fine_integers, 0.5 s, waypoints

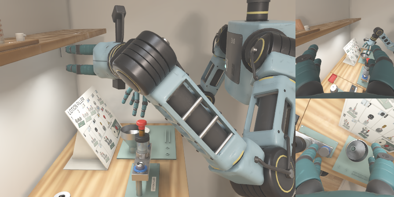R 469 -170 254, 34 8 -94, 45 -89 9, 112, tips 18 -66 131, 19 66 131, -19 66 131, -19 -66 131. L 461 310 533, 48 -87 -10, -87 -48 -9, 112, tips 19 66 131, 19 -66 131, -19 -66 131, -19 66 131. Base. Camera 323 864 619, 8 -95 -30, -100 -7 -3
46853,-17008,25376,29962,7460,5546,11170,1802,-6556,13073,1857,6605,13125,-1857,6615,13104,-1857,-6604,13121,46098,31007,53264,16409,-10693,15627,11170,1856,6612,13103,1857,-6615,13100,-1857,-6615,13100,-1857,6616,13100,0,0,0

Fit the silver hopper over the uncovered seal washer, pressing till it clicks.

48802,-24132,17103,29535,10283,853,11170,1807,-6577,13066,1857,6577,13064,-1857,6627,13076,-1857,-6594,13129,46121,30973,53246,16408,-10711,15628,11170,1856,6612,13103,1857,-6616,13100,-1857,-6616,13100,-1857,6616,13100,20,4,1
